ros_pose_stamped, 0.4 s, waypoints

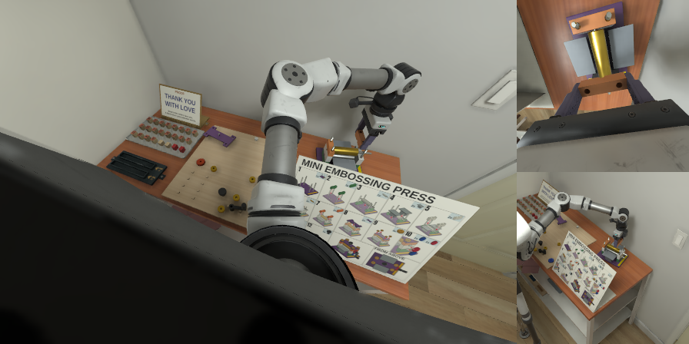R 824 -157 162, 0 0 -100, 96 27 0, 75. Base. Head 22 56. Camera 236 26 642, 52 21 -83, 37 -93 0
pose: {position: {x: 0.8241, y: -0.1568, z: 0.1619}, orientation: {x: -0.606, y: -0.796, z: 0.003, w: 0.000}}
gripper: {position: 0.0748}
base: {forward: 0.0000, left: 0.0000, turn_left: 0.000}
head: {pan: 0.383, tilt: 0.978}

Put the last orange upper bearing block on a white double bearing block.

pose: {position: {x: 0.8343, y: -0.1864, z: 0.1576}, orientation: {x: -0.607, y: -0.795, z: 0.002, w: -0.002}}
gripper: {position: 0.0618}
base: {forward: 0.0001, left: -0.0001, turn_left: 0.000}
head: {pan: 0.374, tilt: 0.973}
